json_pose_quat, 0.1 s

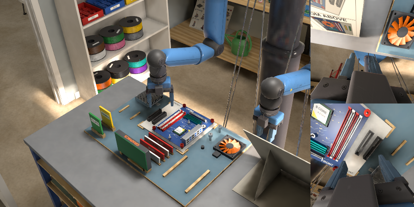R 400 -251 83, 0 1 -100, 70 -72 0, 83. L 290 193 85, 0 -1 -100, 1 -100 1, 38. Base. Camera 1231 686 1088, -51 -59 -63, -71 70 -9
{"right": {"position": [0.400, -0.251, 0.083], "rotation": [0.003, -0.927, -0.375, -0.003], "gripper": 0.083}, "left": {"position": [0.290, 0.193, 0.085], "rotation": [0.003, 1.000, 0.007, -0.002], "gripper": 0.038}, "base": [0.000, 0.000, 0.000]}

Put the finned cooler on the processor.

{"right": {"position": [0.387, -0.298, 0.082], "rotation": [0.000, -0.971, -0.238, 0.001], "gripper": 0.094}}
